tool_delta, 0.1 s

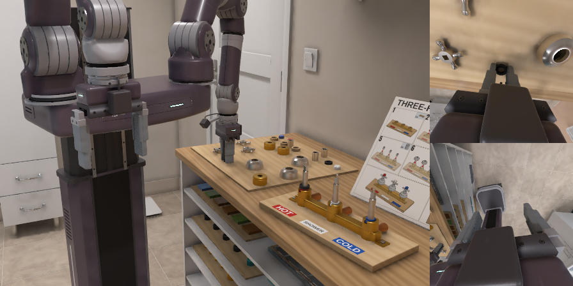R -175 231 708, 0 100 0, -77 0 -64, 94. L 39 469 1386, -1 100 -1, 38 -1 -93, 25. Base. Camera 491, 0 29 96, 100 1 0

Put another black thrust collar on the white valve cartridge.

R500500500500500500500 L500500493500500500475 B500500500
